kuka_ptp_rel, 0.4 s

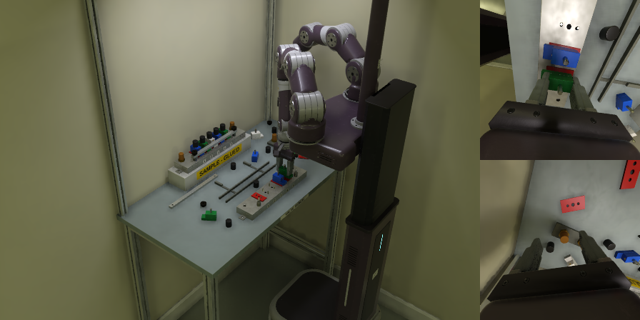R joints 14 55 37 67 0 22 -50, 467 -293 95, -1 0 -100, -58 82 1, 72. L joints -42 55 35 104 0 -14 -48, 257 15 69, 1 -1 -100, 100 0 1, 41. Torso joints 932. Base. Camera -790 1575 1382, 53 -64 -56, -77 -64 0

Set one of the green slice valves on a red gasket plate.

R: GRIP(73.0)
L: PTP_REL {A1 0.10, A2 1.48, A3 0.14, A4 -1.30, A5 0.00, A6 -0.32, A7 -0.11}
L: GRIP(31.1)
